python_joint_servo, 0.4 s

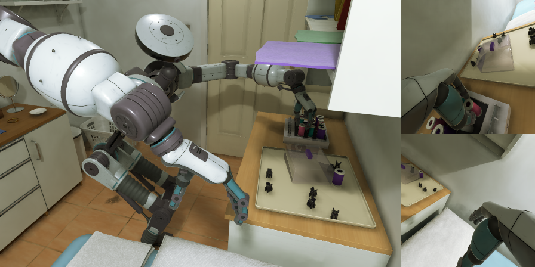R joints 66 138 -46 109 -36 39 153, 472 -684 290, 0 0 -100, 100 0 0, 119, tips 21 -14 152, 30 130 154, 6 130 155. L joints 119 57 -79 98 91 -58 -6, 815 236 95, 1 -1 -100, -70 71 -1, 21, tips 21 -29 153, 22 -86 155, 9 -55 80. Torso joints 277. Base. Camera 551 -1133 701, -18 87 -45, 98 20 0
right.servo_j([1.149, 2.412, -0.796, 1.901, -0.622, 0.687, 2.673])
right.gripper.move(0.119)
right.move_thumb(0.021, -0.014, 0.152)
right.move_index(0.030, 0.130, 0.154)
right.move_middle(0.006, 0.130, 0.155)
left.servo_j([2.084, 0.993, -1.384, 1.706, 1.580, -1.010, -0.103])
left.gripper.move(0.021)
left.move_thumb(0.021, -0.029, 0.153)
left.move_index(0.022, -0.086, 0.155)
left.move_middle(0.009, -0.055, 0.080)
torso.move(0.277)
base.move(0.000, 0.000, 0.000)

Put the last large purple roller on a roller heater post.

right.servo_j([1.147, 2.410, -0.796, 1.899, -0.623, 0.687, 2.673])
left.servo_j([2.113, 0.889, -1.346, 1.645, 1.625, -1.073, -0.159])
left.gripper.move(0.031)
left.move_thumb(0.021, -0.022, 0.153)
left.move_index(0.021, -0.094, 0.155)
left.move_middle(0.009, -0.055, 0.092)
